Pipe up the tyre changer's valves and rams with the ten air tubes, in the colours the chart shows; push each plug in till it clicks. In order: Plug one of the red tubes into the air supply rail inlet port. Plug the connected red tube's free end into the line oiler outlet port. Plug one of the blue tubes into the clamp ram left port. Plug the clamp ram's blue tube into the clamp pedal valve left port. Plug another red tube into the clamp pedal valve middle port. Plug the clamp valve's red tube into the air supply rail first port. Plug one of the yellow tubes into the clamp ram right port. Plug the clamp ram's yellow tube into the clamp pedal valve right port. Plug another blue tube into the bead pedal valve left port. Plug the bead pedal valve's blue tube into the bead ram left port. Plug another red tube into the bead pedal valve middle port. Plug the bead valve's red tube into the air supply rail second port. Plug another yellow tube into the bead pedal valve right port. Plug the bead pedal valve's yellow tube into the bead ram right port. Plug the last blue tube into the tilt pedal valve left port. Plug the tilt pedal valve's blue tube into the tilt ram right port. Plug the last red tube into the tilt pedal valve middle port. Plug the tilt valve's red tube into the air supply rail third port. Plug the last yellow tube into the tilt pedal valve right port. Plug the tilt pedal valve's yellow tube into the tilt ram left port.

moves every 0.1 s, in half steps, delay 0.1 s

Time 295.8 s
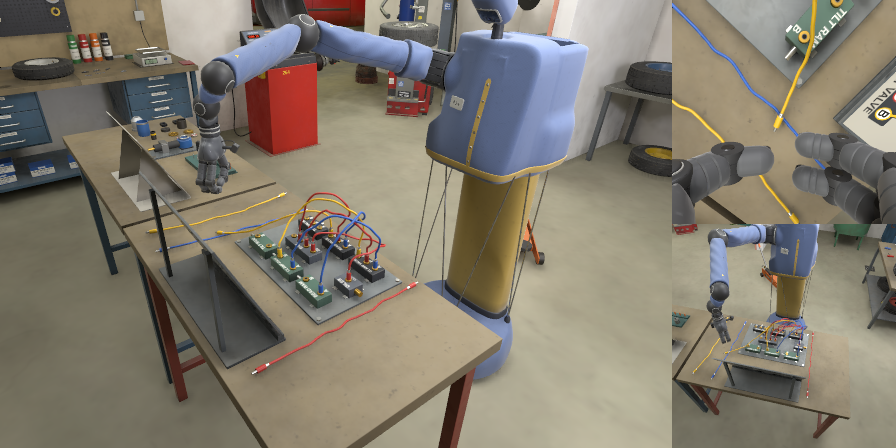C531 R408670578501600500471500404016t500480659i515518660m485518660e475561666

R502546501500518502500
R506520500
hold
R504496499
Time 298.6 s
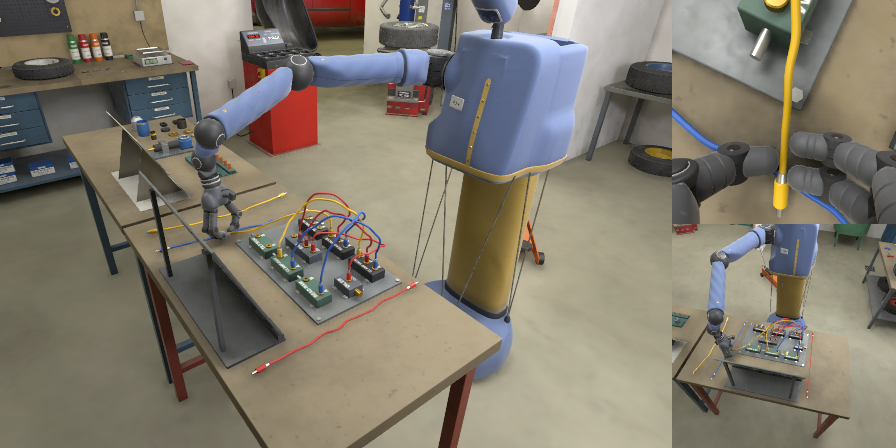C531 R412709577520597488448500415006t500485659i515514660m485514660e470593665

Ri500494500m500500501
Rt500505499i500494499m500501500
Rt500500499i500493499
Ri500496499
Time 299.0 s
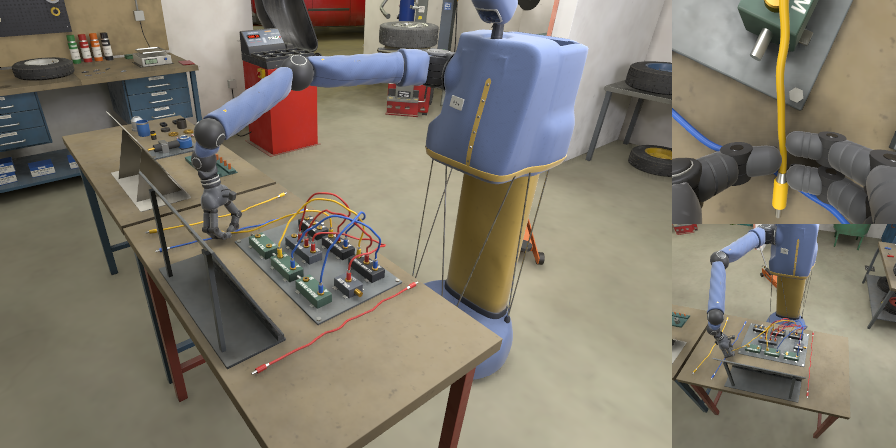C531 R412709577520597488448500415002t500487660i515510662m485514661e470593665

Rt500506496i500494496m500494497
Rt500512493i500492494m500490495
Ri500492494
hold
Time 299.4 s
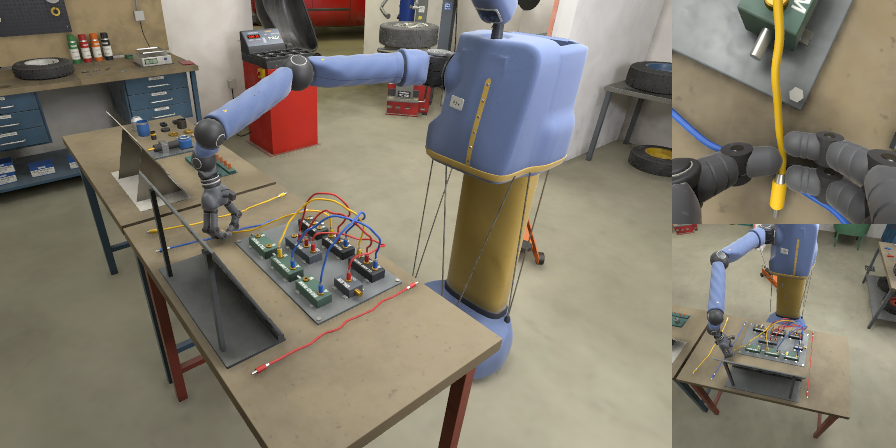C531 R412709577521597488448500415000t500488658i515508660m485511659e470594665

hold
Rm500494497
R504496501t500509495
hold
R504492501
R504486501
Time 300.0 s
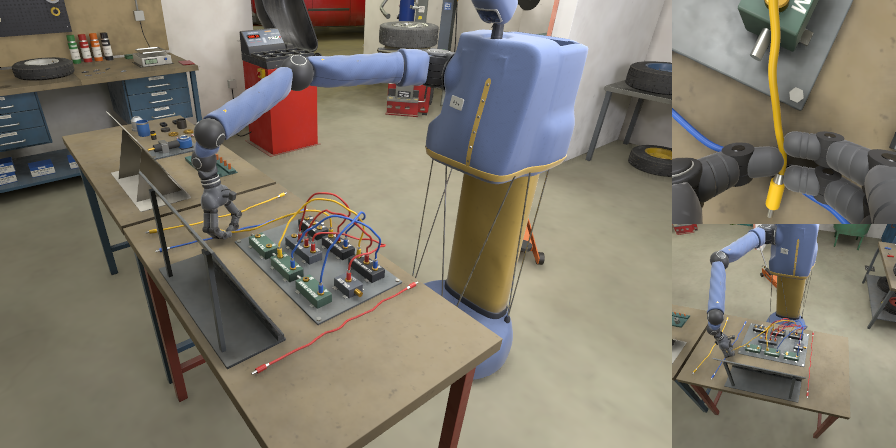C531 R412709577521597488448500415000t500488658i515508660m485510659e470593665

R504476501
R504464501
R504448501
R506452500
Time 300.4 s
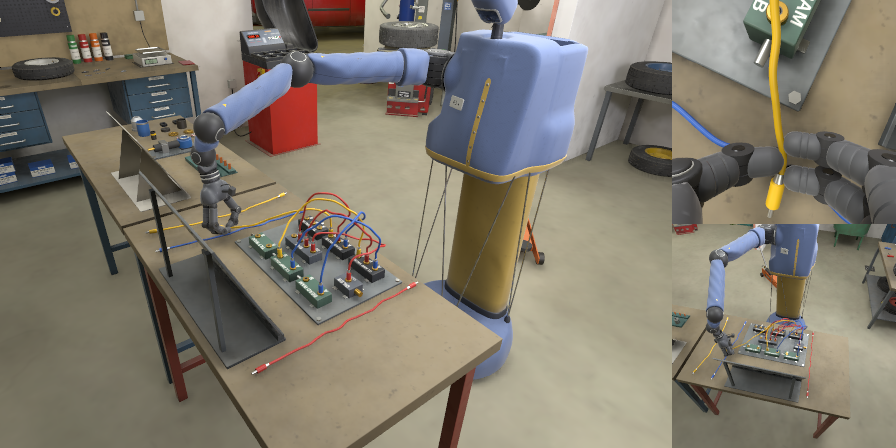C531 R412704577520597487448500415000t500488658i515508660m485510659e469591666

R506474500
hold
hold
hold
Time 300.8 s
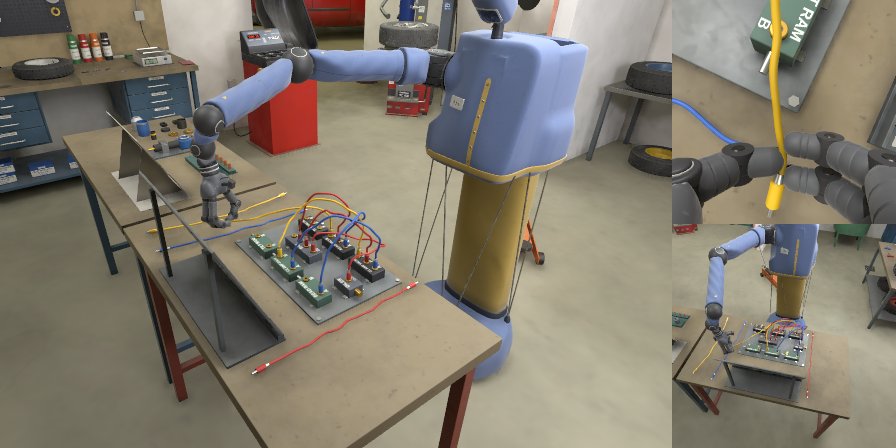C531 R413699577520597487448500415000t500488658i515508660m485510659e469588667

hold
hold
R516464490497500497500
R529432476496498493500e513462476
R539404466495496489500t500510494i500491495m500493496e520442464
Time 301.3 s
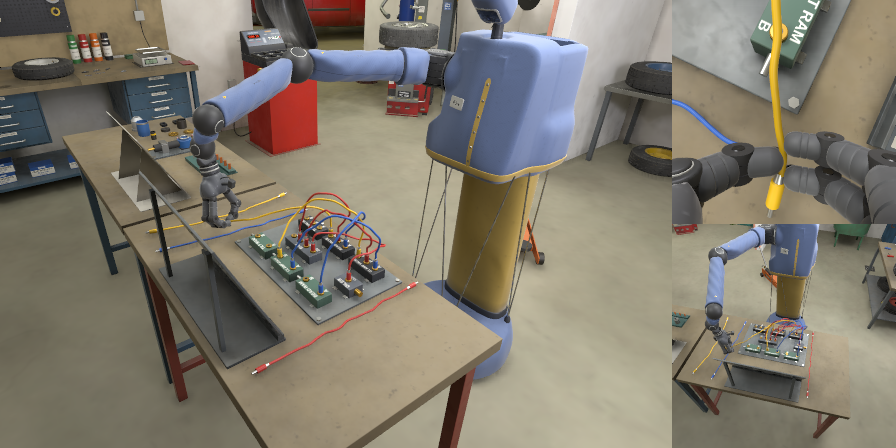C531 R414697576522597487448500415000t500488658i515508660m485510659e469587667

R548388459495494487500t500509495i500492496m500494497e526440454
R547380457494496485500t500510494i500491495m500493496e530436453
R551382458494496485500t500512493i500489494m500491496e532436455
R555386455492494484500t500514491i500488493m500490494e535442450
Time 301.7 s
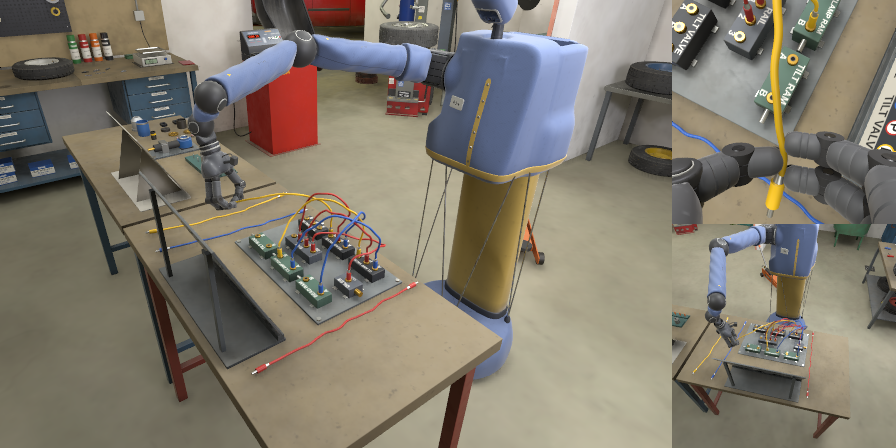C531 R422674567530594483450501413000t500488658i515508660m485510659e473571663

R559392448491494482500t500515490i500486492m500488494e538446447
R567404440491494480500t500517489i500484491m500487493e539456443
R578418431488492478500t500518487i500483490m500486492
R586438423485492475500t500519487
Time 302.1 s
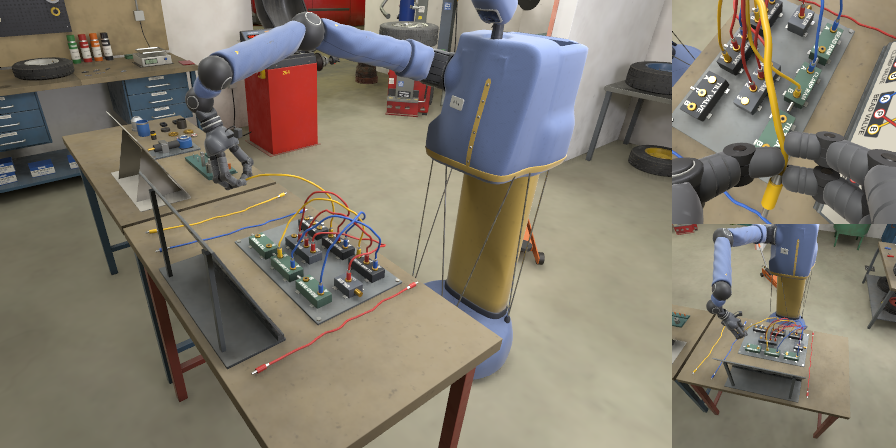C531 R434651556543588479454501411000t500489658i515508660m485509659e480557656

R591456418485492473500
R594474413483492471500i500483490
R598490412482492469500m500487492
R599500411482494469500
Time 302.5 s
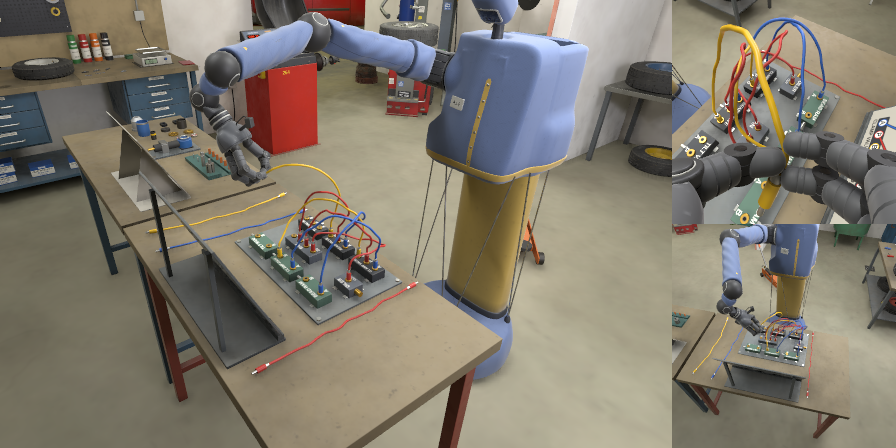C531 R453640537559576473459499409000t500490658i515508660m485508658e485559646

R599506409480494470500
R597516410481494472500
R594534415481496472500
R584562423482498476500
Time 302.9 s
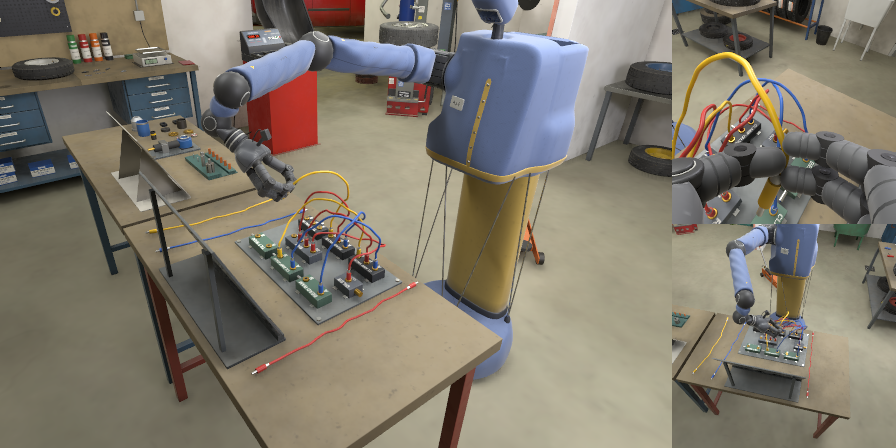C531 R474641518575558468464496407000t500490658i515508660m485508658e487572636

R568592436484498479500
R549614455490498484500
R531626474494500491500
R516618490495502497500
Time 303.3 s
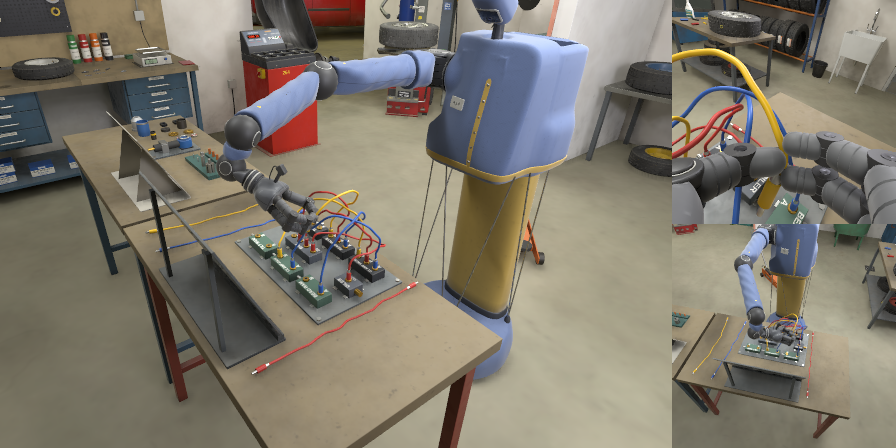C531 R488658504584543466466492406000t500490658i515508660m485508658e491593626

R508600498
R504576501
R502556501
R502528501
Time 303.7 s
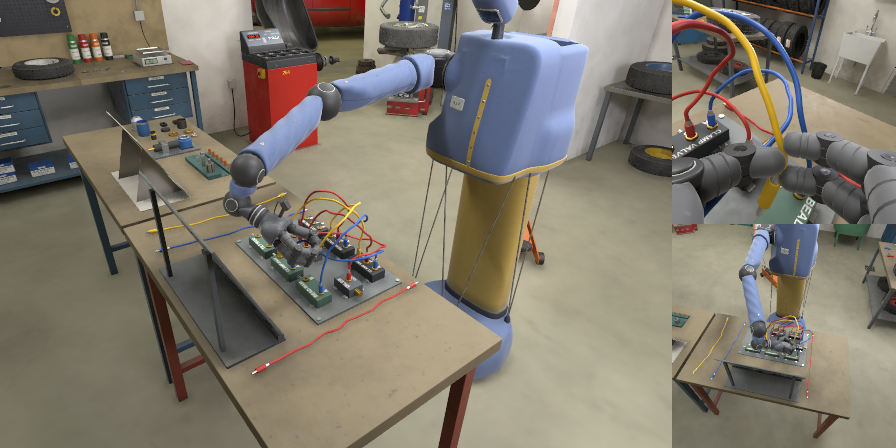C531 R490680502584540465465490407000t500490658i515508660m485508658e494608623

hold
hold
hold
R487512497
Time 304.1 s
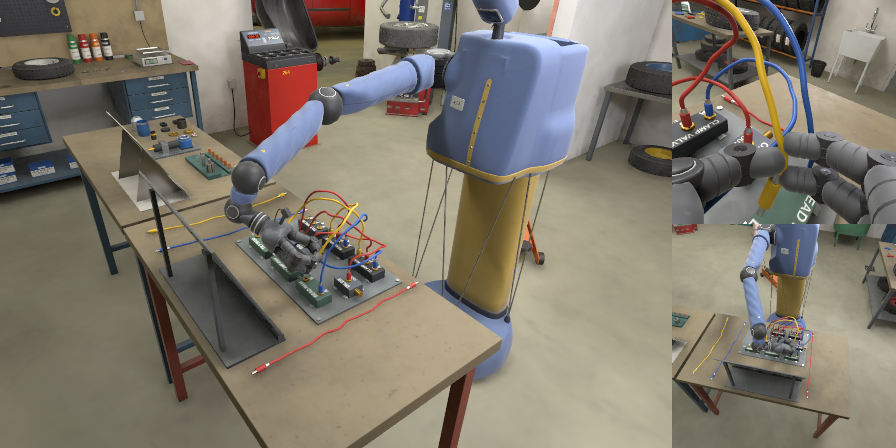C531 R490684502584541464465490407000t500490658i515508660m485508658e494610622

R476524494
R486522495
R500512500
R505504503
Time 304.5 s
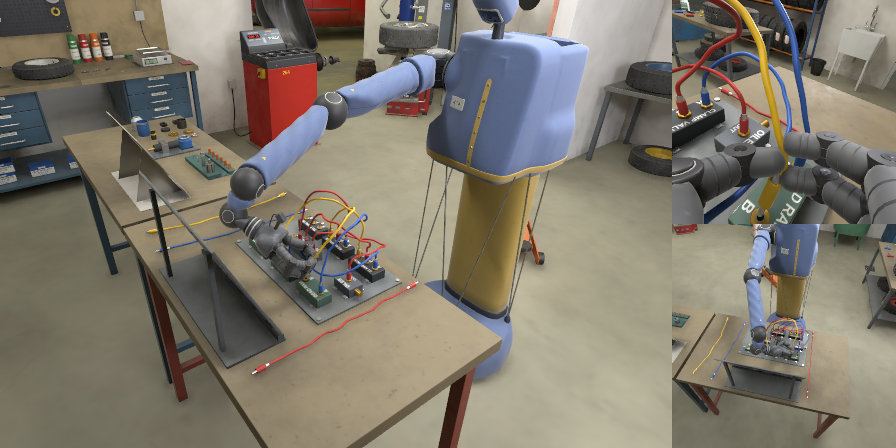C531 R487688501584541464465491407000t500490658i515508660m485508658e499613618

hold
R502498501
hold
hold
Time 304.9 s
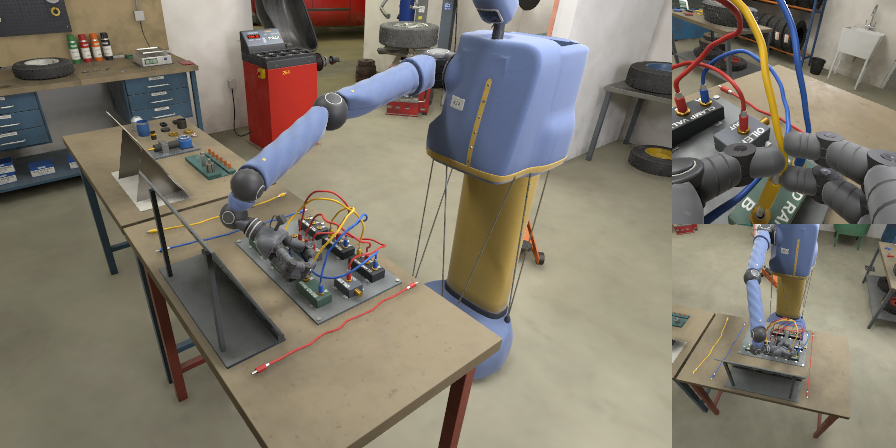C531 R487688501584541464465491407000t500490658i515508660m485508659e499614618

hold
hold
R504500501
R506504500
R508506500
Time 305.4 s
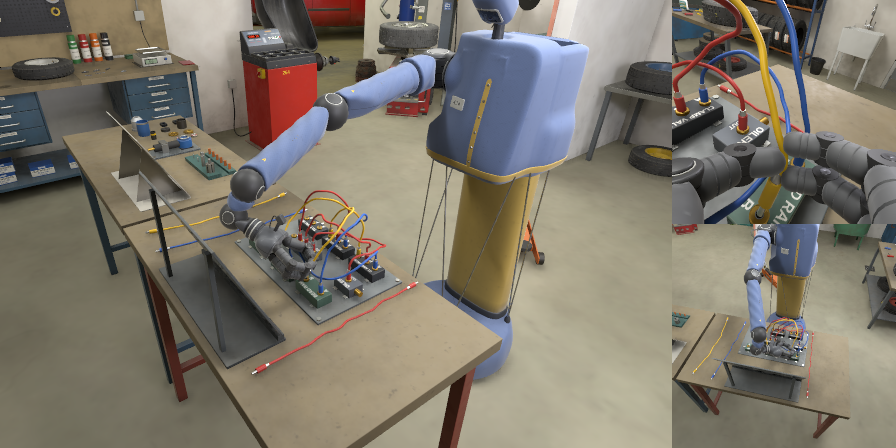C531 R486689501584541464465491407000t500490658i515508660m485508659e499614618

R508506500
R506506500
R505508503
R501506506
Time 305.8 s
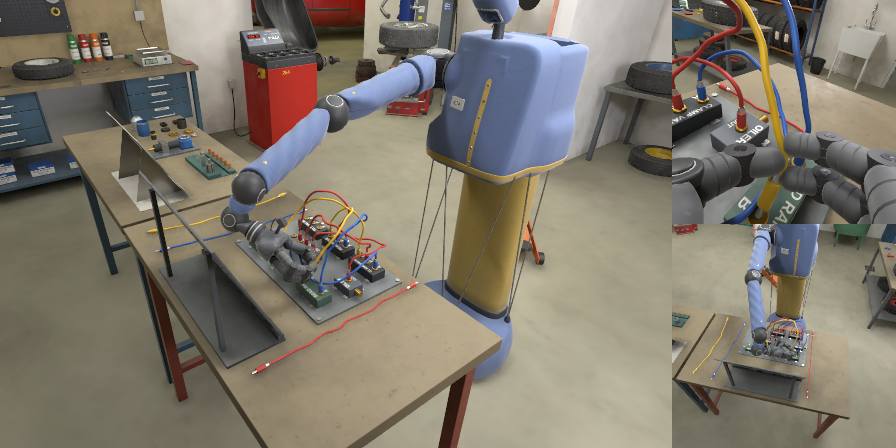C531 R487690500584541464465491407000t500490658i515508660m485508659e500615617

R499504511
R492500518
R485498524m500486492
R482498527i500482490
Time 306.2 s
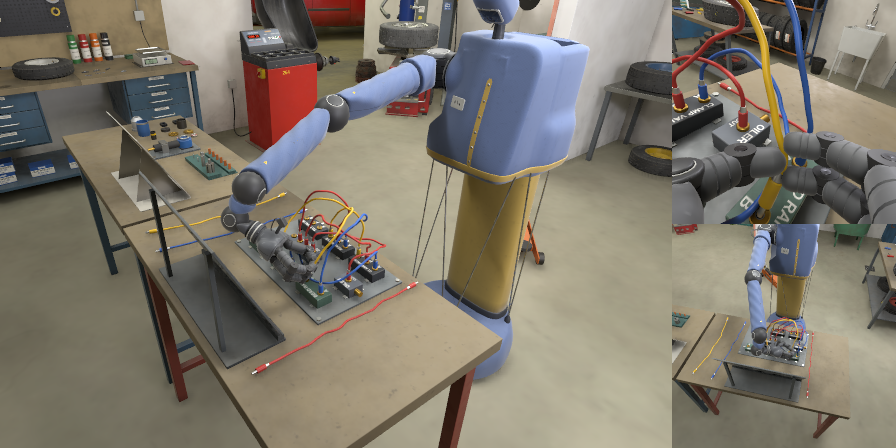C531 R487690501584542464465490407000t500490658i515508660m485508659e499615618

R483502525
R490506517
R500506508
Rm500485490
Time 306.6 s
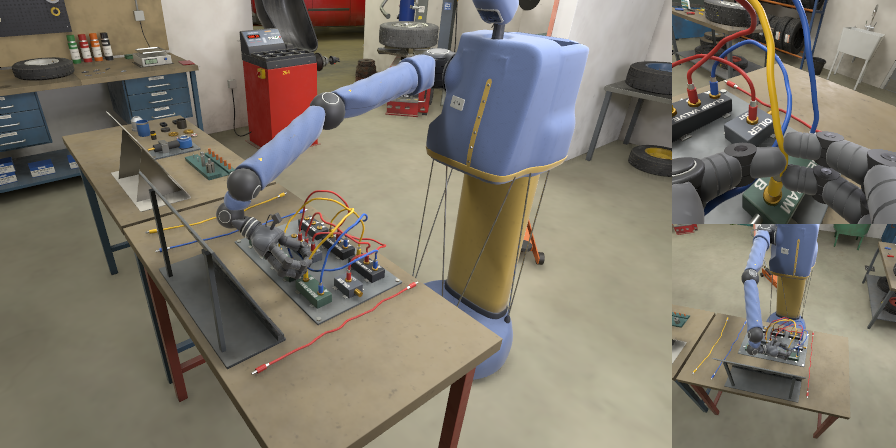C531 R483690505584541464465490407000t500490658i515508660m485509660e496614621

hold
hold
R504510507
R504518509
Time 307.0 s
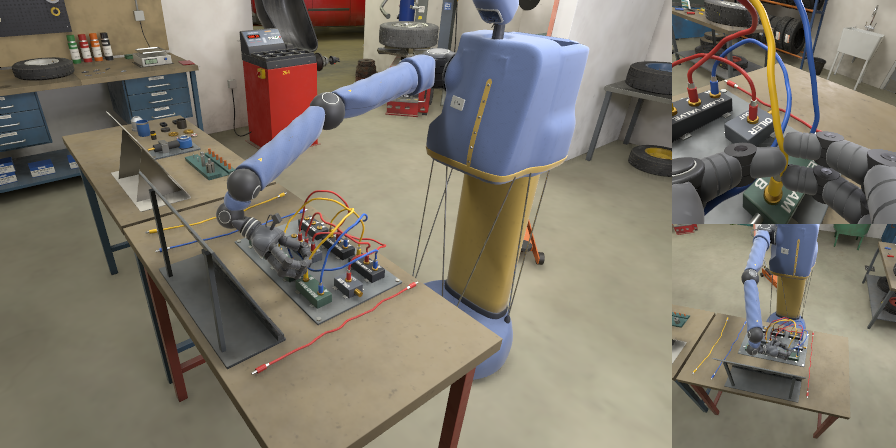C531 R483690505584541464465490407000t500490658i515508660m485509660e496614621

R504522509
R506522507
R505524505
R505528505
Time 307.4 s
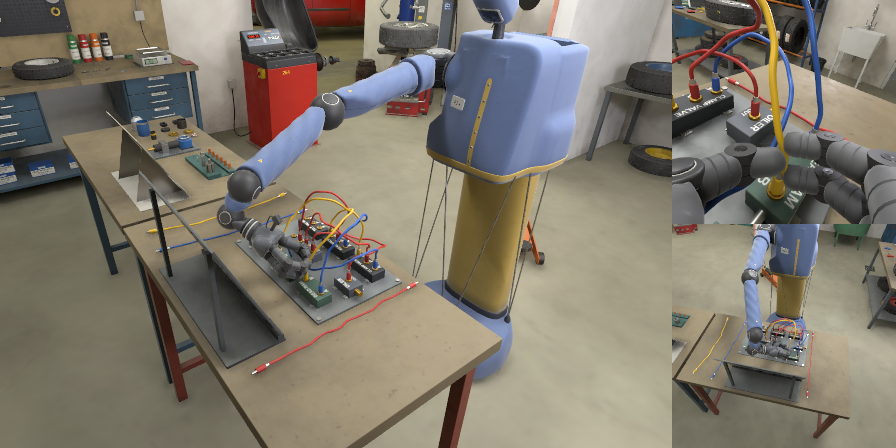C531 R483691506583542464465489407000t500490658i515508660m485510660e496615621

hold
R506526507501500496500
hold
hold
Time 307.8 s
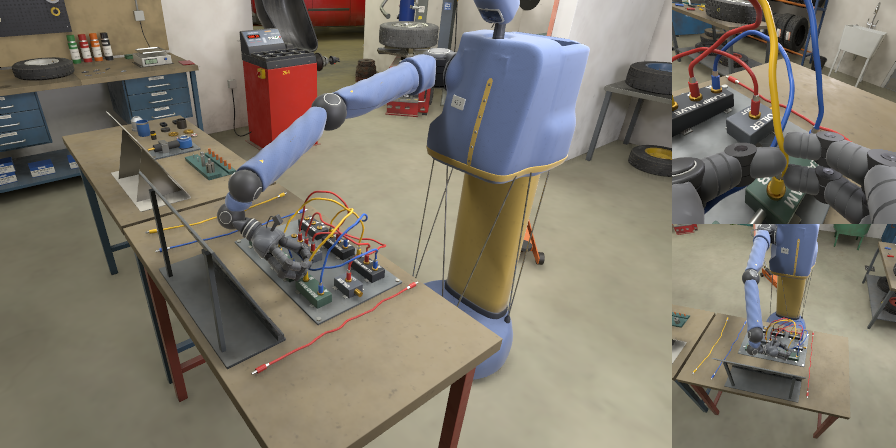C531 R483692506583542464465489407000t500490658i515508660m485510660e496615620

R505516505t500516489i500484491m500485491
R505508505t500506495i500494496m500494496
R506506507t500495500i500506500m500504499
R504502507t500490501i500510501m500508500
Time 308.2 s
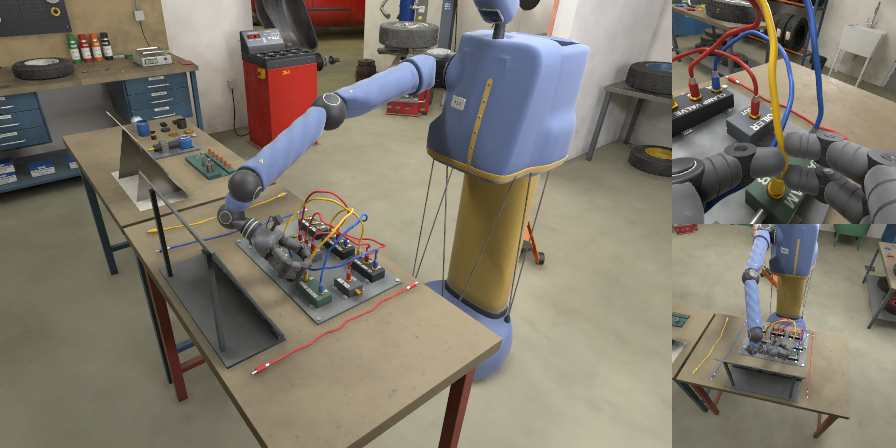C531 R483692506583542464465490407000t500490658i515508659m485511660e496615621

R498496507t500490501i500512501m500507500
R492486508t500491501i500510501m500506500
R486476512t500494501i500503500m500502500
R485470516
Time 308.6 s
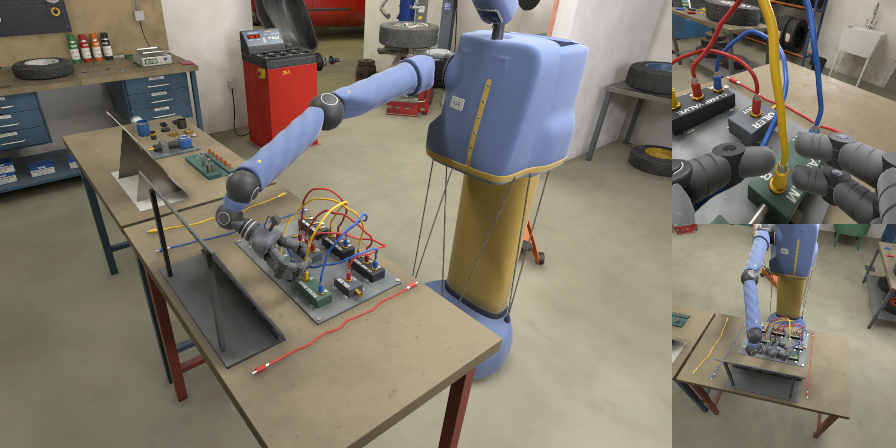C531 R482691506584541464465491407016t500480658i515519660m485518660e495614622

R490460517i500498500
R494452518m500499500
R499466513t500501500
hold
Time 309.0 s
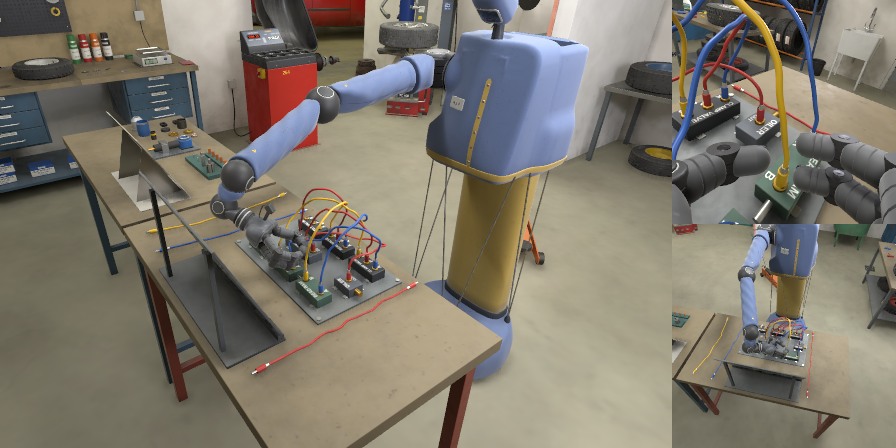C531 R478684510584541464465490407019t500477659i515519660m485519660e492609626

Rt500502500
Rt500502500
Rt500502500
Rt500502500
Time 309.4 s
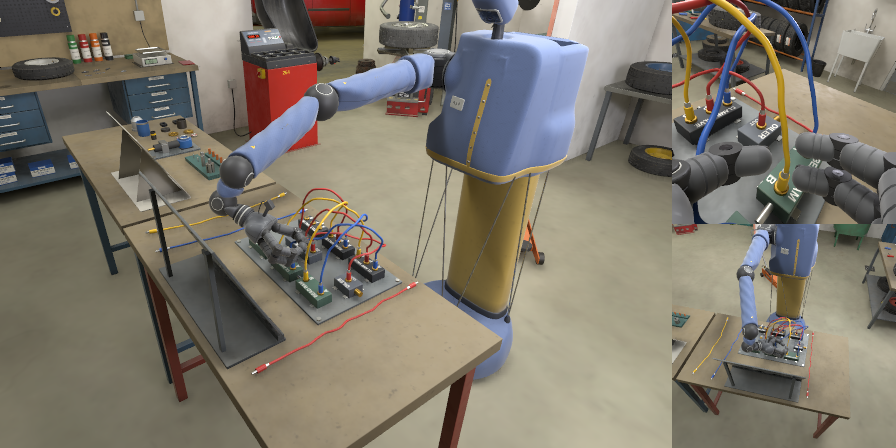C531 R478682510584541464465490407017t500479659i515519660m485518660e491608626

R505498503
R505498503
hold
hold
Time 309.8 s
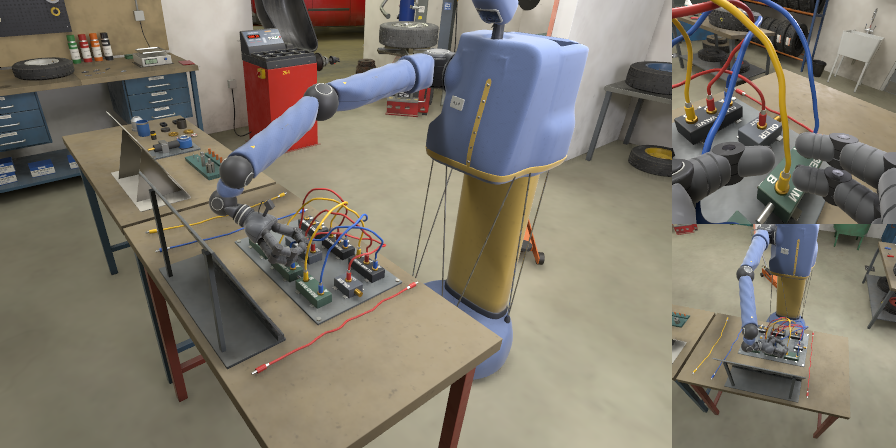C531 R478682510584541464465490407015t500481659i515519660m485518660e491608626

R483466513499498511500
R458430523497496521500
R447396528495492528500
R453384526489486532500
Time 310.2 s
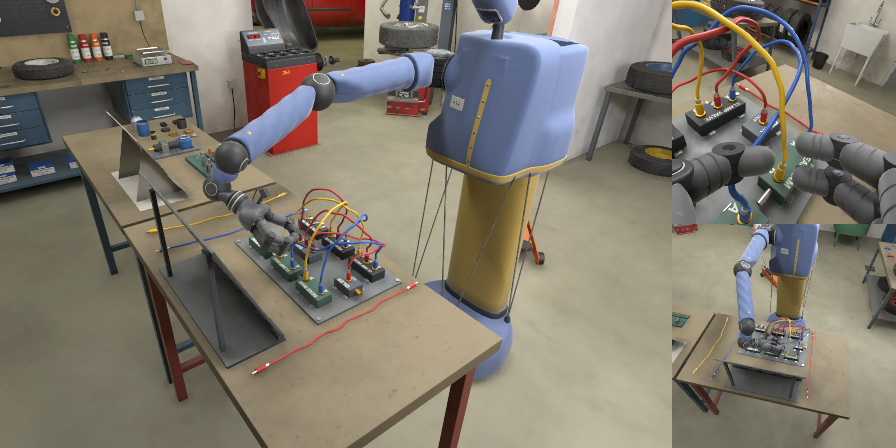C531 R472673513580548465468485406015t500481659i515519660m485518660e488600629

R466372519482480535500
R482372517474472537500
R496392532465460540500
R503420553457450544500
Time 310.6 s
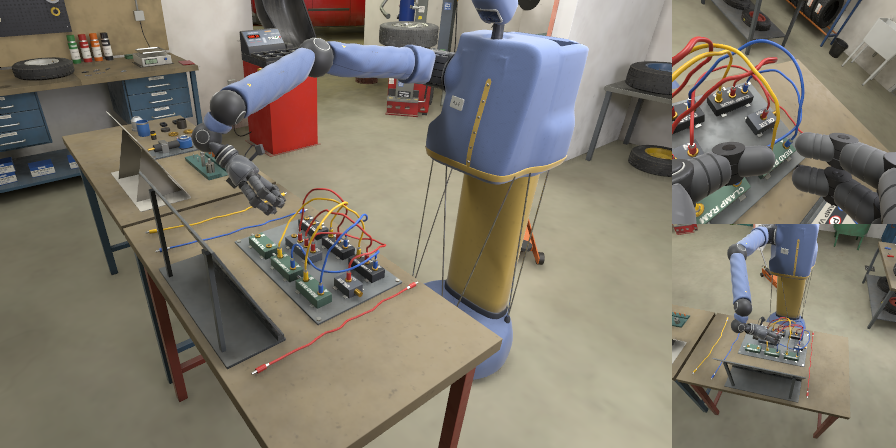C531 R464647518572563469492464407015t500481659i515519660m485518660e487575635

R505448571453444545500
R505468579453440545500
R506484583457438544500
R510492582461436543500
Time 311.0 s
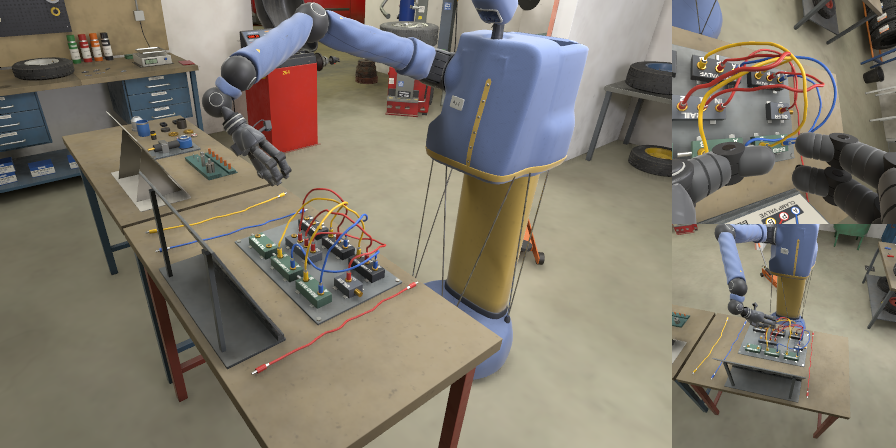C531 R464638533561575474543441432015t500481659i515518660m485518660e483551655

R511498584463432542500
R509502586467432539500
R507504585470434536500
R506504581473434533500
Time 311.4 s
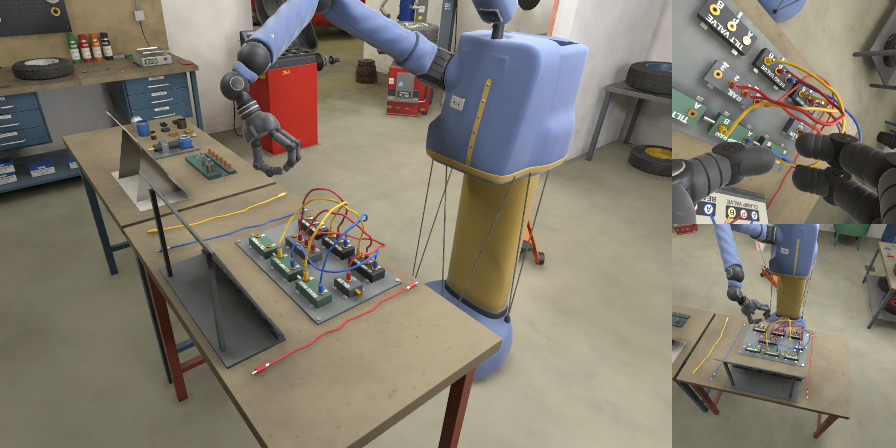C531 R465639552548585479583448481015t500481659i515518660m485518660e486531670

R507504577477434532500e527446526
R508504574481434532500e515464533
R509506576483434531500e510472539
R508506581485432531500e510474541
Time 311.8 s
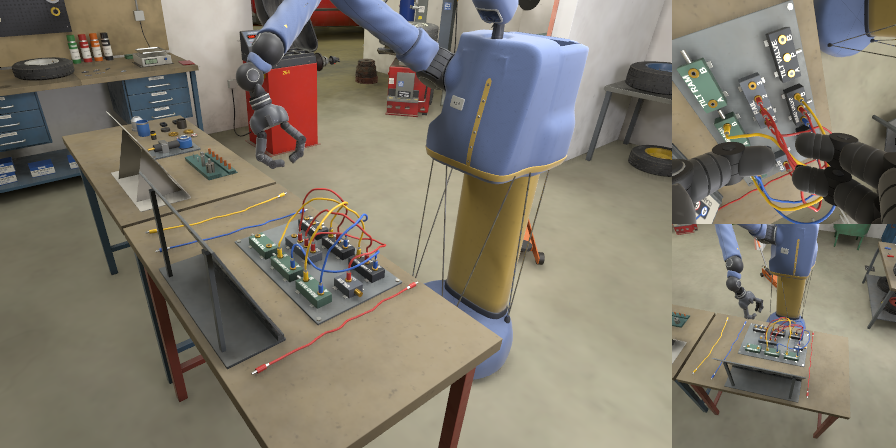C531 R466640569537592484590470532015t500481659i515518660m485518660e492518680

R508504582487428530500e509476543
R508504582489424530500e509478543
R508508582491422529500e508480541
R508514582494420526500e504486542
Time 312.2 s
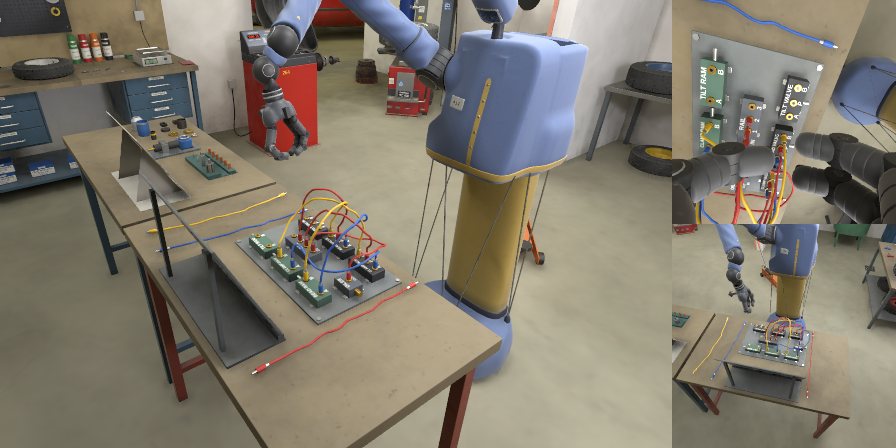C531 R466642587523597489563494578015t500481659i515518660m485518660e494511692

R508520582496418526500e500494541
R508534581498416525500e492506541
R507548577501416522500e474528544
R507568568503418520500e449562544
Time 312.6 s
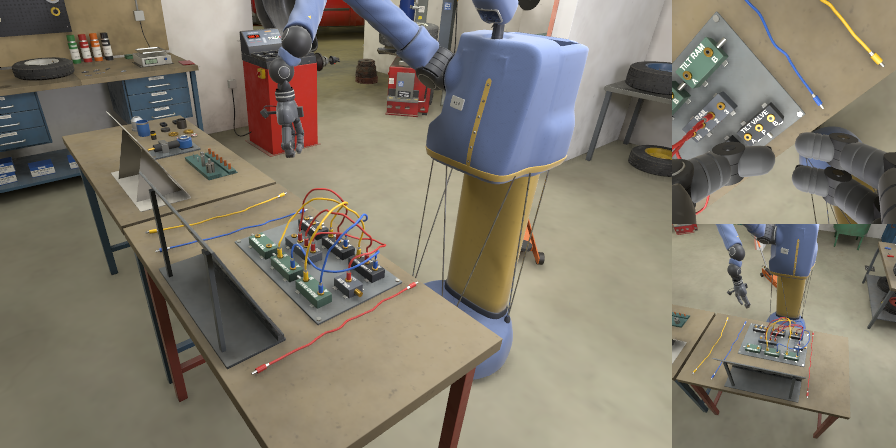C531 R467649605509599495506504600015t500481659i515518660m485518660e495509704

R506586556504422516500e432590542
R503598538505436511500e427610529
R503596520504452507500e432614517
R504582507501466504500e441608513
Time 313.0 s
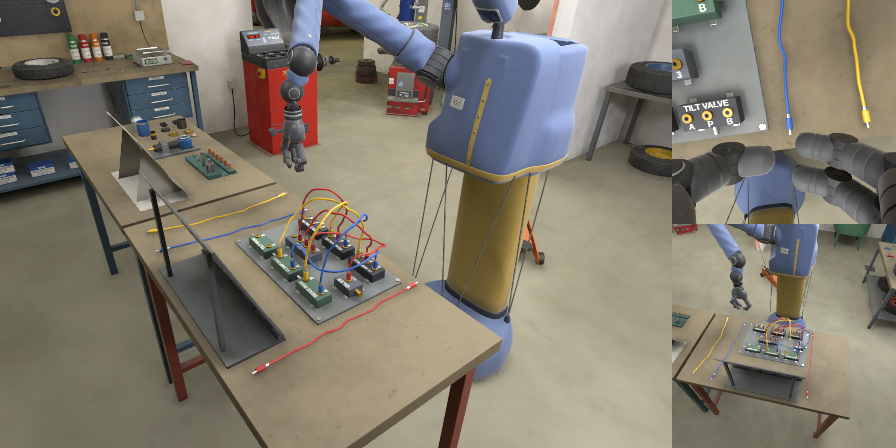C531 R467668616501600500455501589015t500481659i515518660m485518660e482526713

R504558501500480502500e456590513
R504528501e475554506
R504508501500498500500
hold
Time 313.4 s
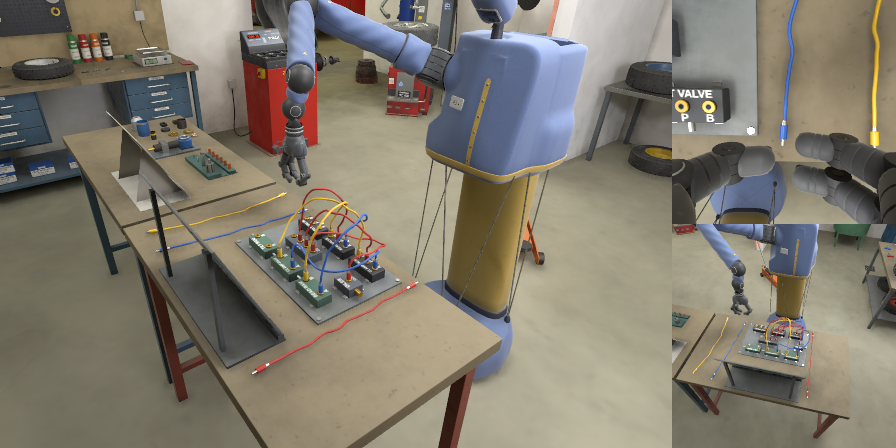C531 R468679617500600500444500583015t500481659i515518660m485518660e473543715

hold
R501496498
hold
R501496498
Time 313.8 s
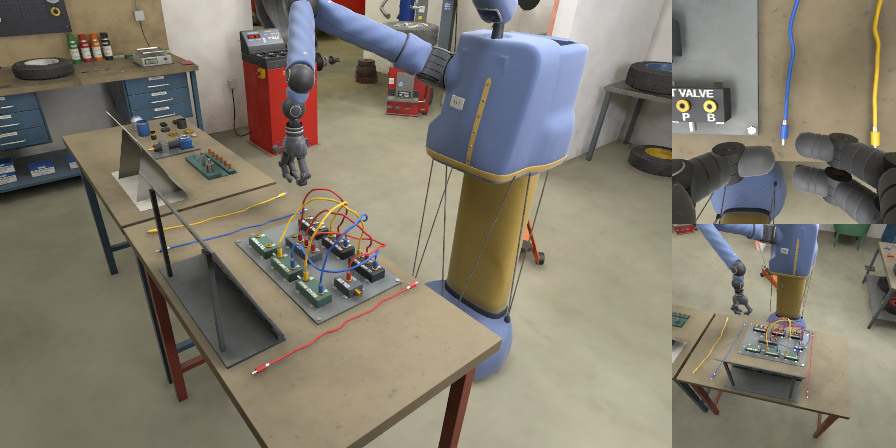C531 R468679617500600500444500583015t500481659i515518660m485518660e473544715

R501496496
hold
hold
R502502500
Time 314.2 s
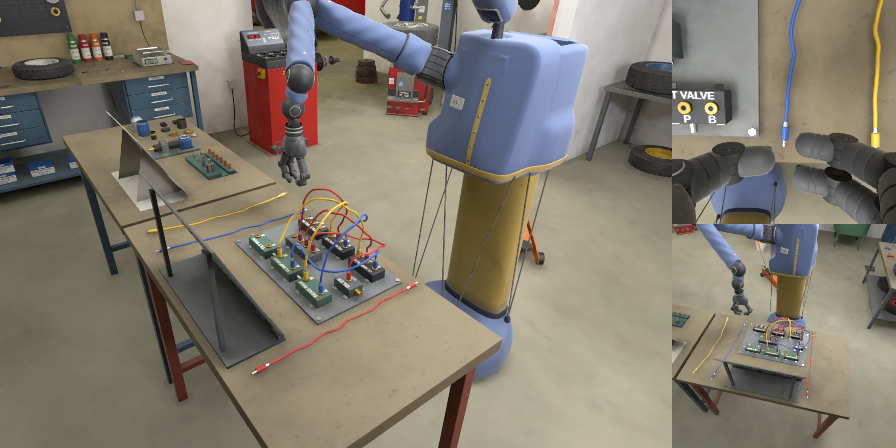C531 R467679616500600500444500583015t500481659i515518660m485518660e473543714

R498528499e482548502
R493560496e466592504
R489584497e464604503
R487586497
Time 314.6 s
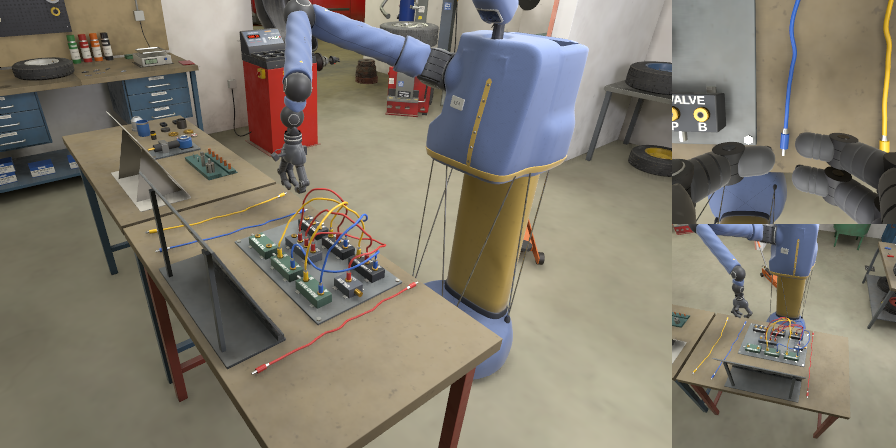C531 R467686616501600500444500583015t500481659i515518660m485518660e470553715

R493578498
R497562497
R500548498499500502500
R500540500
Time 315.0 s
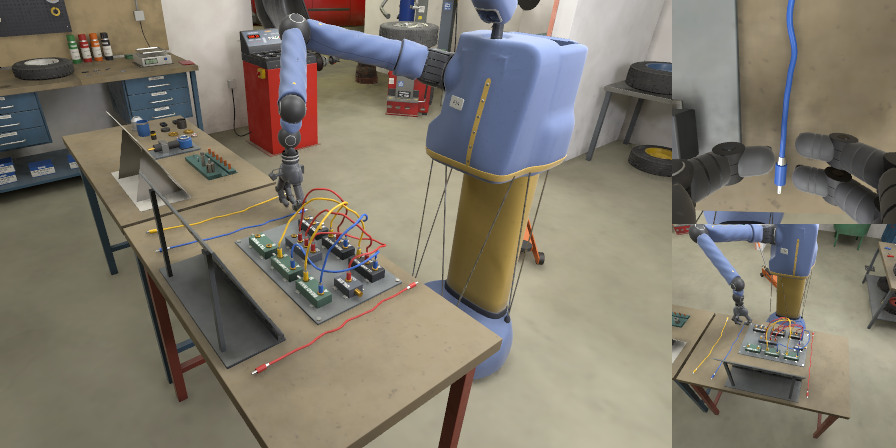C531 R464703615501600500444500583015t500481659i515518660m485518660e466566712

R500530498
R502524500
R502512500
Rt500499500
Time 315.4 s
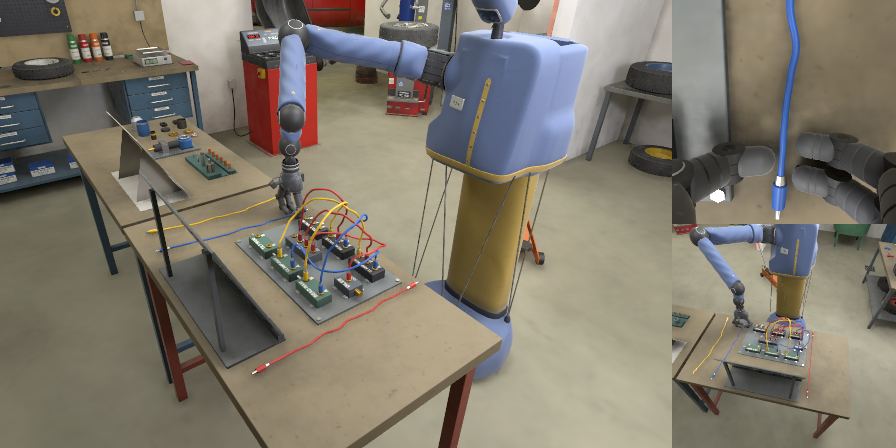C531 R464711615500600500444500583014t500481658i515518660m485518660e465571710

hold
hold
Rt500504500i500495500m500496500
Rt500504501
R502502500t500504501i500495500m500495500
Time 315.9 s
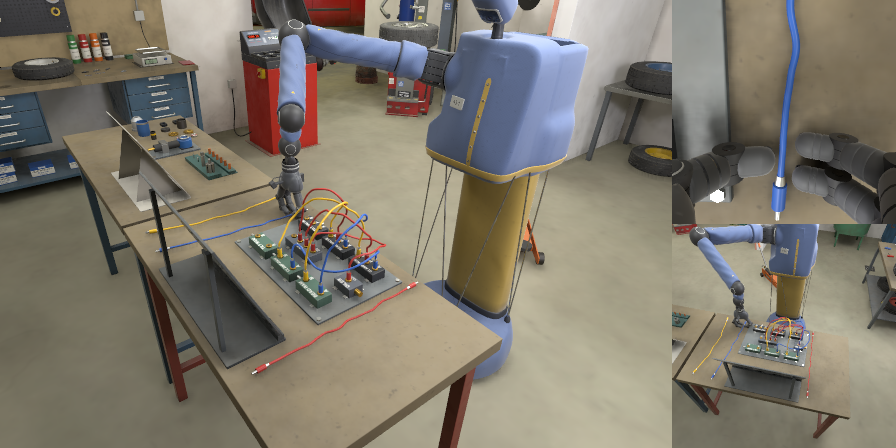C531 R464711615501600499444501583014t500481658i515518660m485518660e465571711

Rt500503501i500495500m500495500
Rt500503500i500495500
R504500501t500503500m500496500
Rt500504500i500495500m500496500
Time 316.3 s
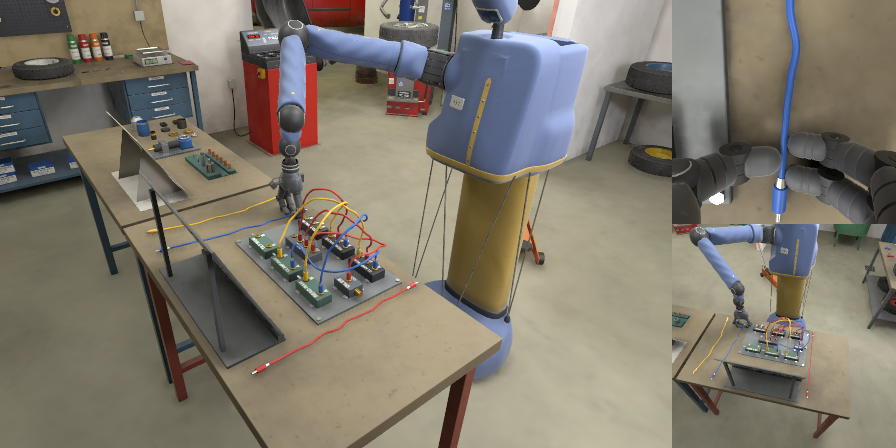C531 R463711615500600500444500583003t500486658i515511660m485512660e465571710

Ri500495500m500500501
Rt500499500i500495500
Ri500494500m500501500
hold
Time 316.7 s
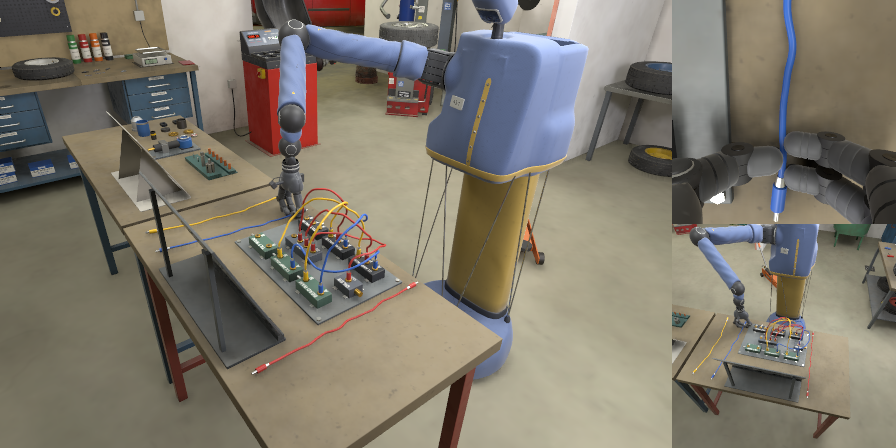C531 R464711615500600500444500583000t500487659i515509661m485511660e465571710

Rt500503498i500498498m500498499
Rt500511494i500493495m500492496
Rt500518489i500488491m500486492
Rt500520487i500485490m500484491
